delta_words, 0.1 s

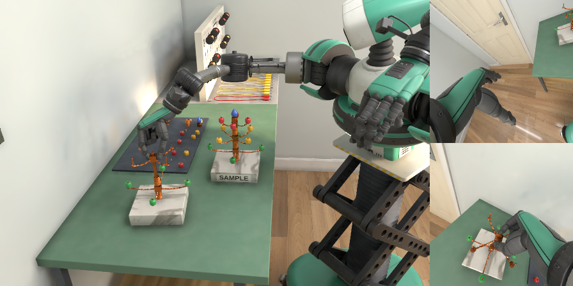R -202 531 940, -3 95 -32, -100 -1 7, 6, tips 16 31 124, 16 59 126, 7 45 63, -11 43 56, -22 42 51. L 292 350 673, 0 100 0, 86 0 51, 96, tips 15 12 123, 21 -106 124, 4 -106 125, -13 -107 122, -28 -104 102. Base. Camera 1537, -3 47 88, 100 6 0

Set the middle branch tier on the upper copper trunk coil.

R down 26 tipaway 0 close 6t502517495i502483493m500500501r500500500l501499500 L right 0 B500500500
